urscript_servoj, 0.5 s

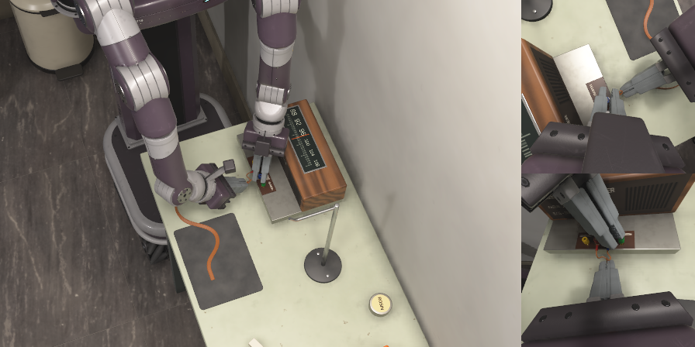R joints -5 81 22 62 74 49 20, 443 8 22, -10 72 -69, 99 13 -1, 1. L joints -13 50 49 80 -24 -28 0, 449 56 50, 38 -29 -88, -60 -80 0, 9. Torso joints 854. Camera 1291 -375 1782, -43 22 -88, 41 91 3
servoj([-0.0886, 1.4214, 0.3851, 1.0830, 1.2958, 0.8567, 0.3500]) # right
rq_move(253) # right
servoj([-0.2283, 0.8784, 0.8568, 1.3989, -0.4174, -0.4910, 0.0011]) # left
rq_move(231) # left
set_torso([0.854])

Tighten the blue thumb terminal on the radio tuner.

rq_move(255) # right
servoj([-0.1898, 0.9009, 0.8194, 1.4018, -0.6071, -0.4830, 0.0002]) # left
rq_move(255) # left
